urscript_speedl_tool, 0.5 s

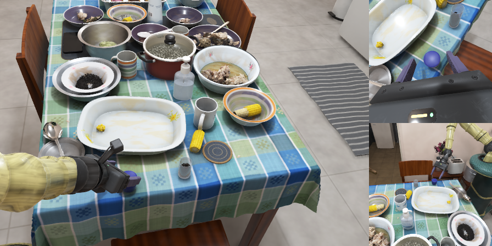R -104 714 521, 38 72 58, 84 0 -55, 77. Camera 1549, 6 70 71, 100 -8 0

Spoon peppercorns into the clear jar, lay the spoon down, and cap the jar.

speedl(in_tool([-0.020, -0.002, 0.048, 0.00, 0.00, 0.00]), a=5)
rq_move(82)
